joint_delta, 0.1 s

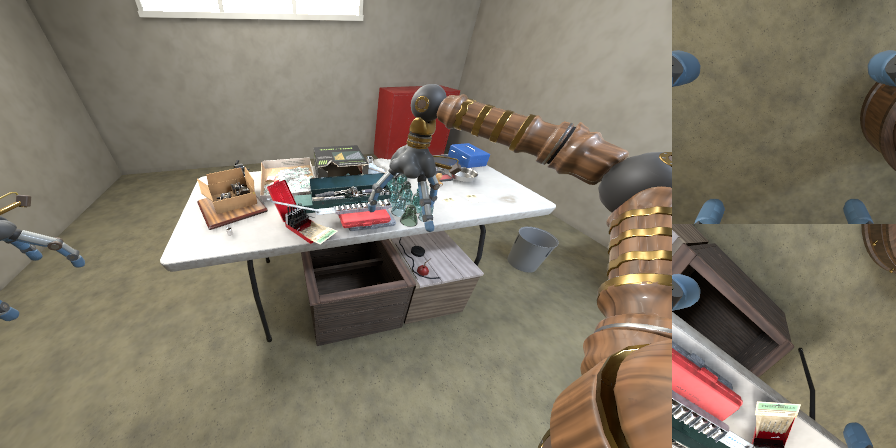R joints 57 101 -81 91 106 -96 -56, 706 -360 264, -3 8 -100, -4 100 9, 175, tips 0 -98 179, 144 0 160, 0 97 179, -144 0 160. L joints 77 111 -96 89 -66 82 -60, 645 584 232, 3 -6 -100, 34 -94 7, 175, tips 0 97 179, 97 0 179, 0 -97 179, -97 0 179. Torso joints 150. Camera 121 -18 670, 78 -18 -60, -22 -97 0

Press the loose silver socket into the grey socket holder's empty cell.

R479488513467523490481486t500505500i502500498m500489500r498500498 L457503487500517456689486t500495500i489500500m500511500r511500500
